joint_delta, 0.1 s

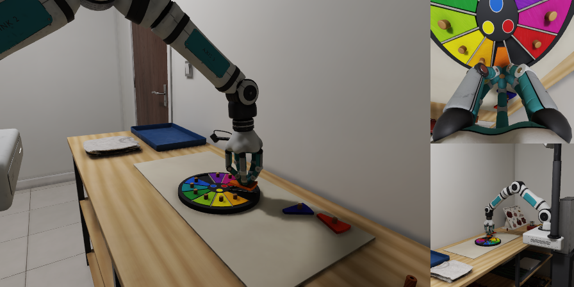R joints 5 46 82 -4 47 24, 705 -72 73, 8 -6 -100, 89 -44 10, 8, tips 0 -13 146, 12 -4 147, 7 9 147, -6 9 147, -11 -4 147. Torso joints 680. Base. Camera 244 -625 386, 52 81 -28, 85 -53 3

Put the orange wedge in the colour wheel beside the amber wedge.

R505533467497521471492t500505497i492502496m495494496r505493495l508503495 B500500500
